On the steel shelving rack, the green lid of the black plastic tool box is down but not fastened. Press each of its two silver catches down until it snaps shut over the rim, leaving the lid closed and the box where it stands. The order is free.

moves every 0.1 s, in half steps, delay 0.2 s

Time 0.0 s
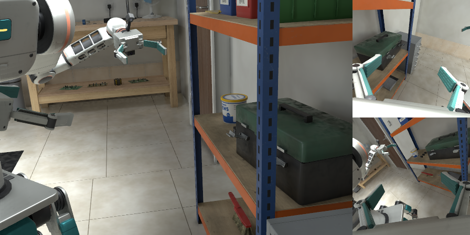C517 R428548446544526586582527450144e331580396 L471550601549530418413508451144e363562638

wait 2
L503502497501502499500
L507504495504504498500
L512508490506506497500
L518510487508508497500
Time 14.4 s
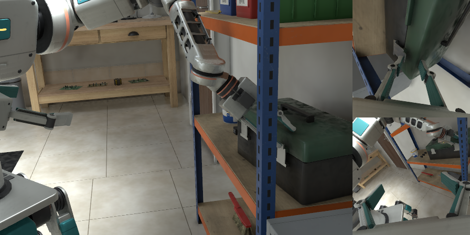C517 R428548446544525586582527450144e331580396 L565591500573568492568430520045e488493563

L476482497499500501504
L457482496
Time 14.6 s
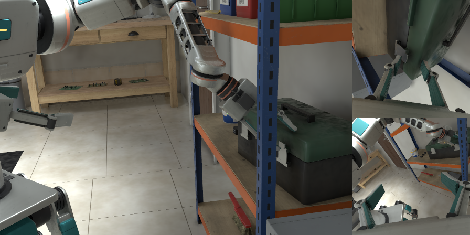C517 R428549446544525586582527450144e331580396 L564592500572569492569430520055e488493563

L438488497499500501540
L419494499501500501540
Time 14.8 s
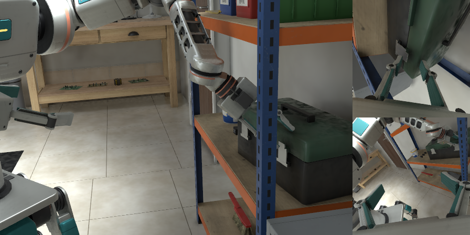C517 R428548446544526586582527450144e331580396 L563591499572569492569430520050e488492564

L407496498501500501540
L401496498501500501540e493476502
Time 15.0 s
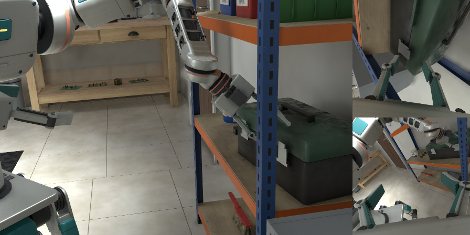C517 R428548446544525586582527450144e331580396 L558589499572569492569430520075e488490565

L402496500500500500530e494482503
L416496499e496486502
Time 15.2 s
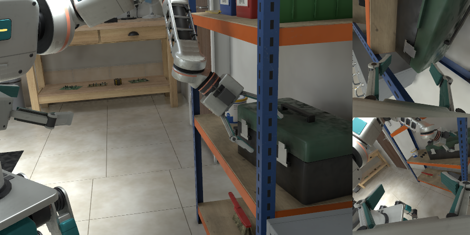C517 R428548446544525586582527450144e331580396 L550588499572569492569430520114e487486565

L435498500e497490500
L460500499e500498500
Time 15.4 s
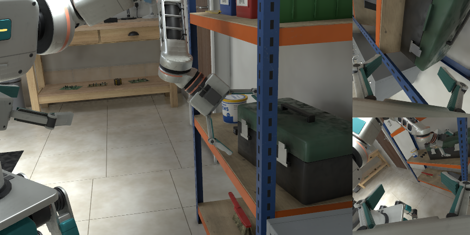C517 R428548446544525586582527450144e331580396 L541588499572569492569430520144e486485565

hold
hold
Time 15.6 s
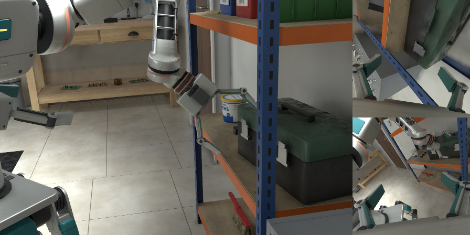C517 R428548446544525586582527450144e331580396 L535587499572569491569430520144e486484565

hold
hold
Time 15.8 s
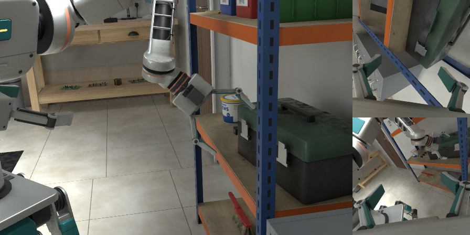C517 R428548446544525586582527450144e331581396 L533587499572569492569430520144e486484565

hold
hold
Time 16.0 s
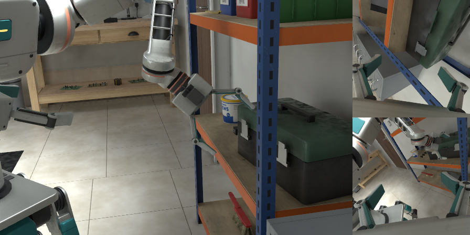C517 R428548446544525586582527450144e331581396 L533587499572569492569430520144e486484565

hold
hold
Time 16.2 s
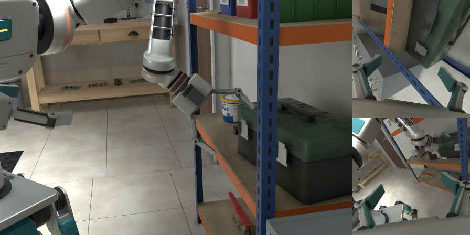C517 R428548446544526586582527450144e331581396 L533587499572569492569430520144e486484565

hold
hold
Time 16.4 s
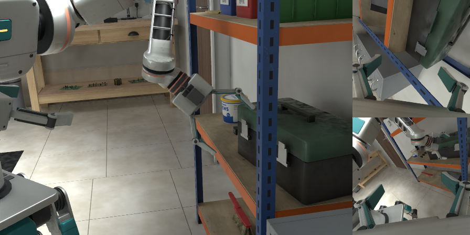C517 R428548446544526586582527450144e331581396 L533587499572569492569430520144e486484565

hold
hold
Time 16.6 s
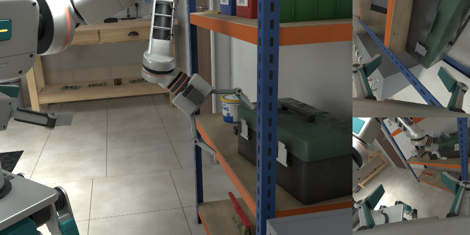C517 R428548446544526586582527450144e331581396 L533587499572569492569430520144e486484565

done
